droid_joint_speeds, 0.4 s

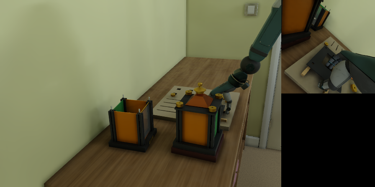R joints 79 48 108 -12 5, 188 -547 821, 4 4 -100, 13 -99 -3, 52, tips 15 13 124, 21 80 125, 4 80 125. Torso joints 662. Base. Camera 1228 -263 1353, -77 -51 -38, -53 84 -6

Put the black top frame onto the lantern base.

[0.00, 0.00, 0.00, 0.00, 0.00, 0.81, 0.001, 0.029, -0.003, 0.000, -0.024, 0.000, 0.000, -0.018, -0.002, 0.000, 0.000, 0.000, 0.000]
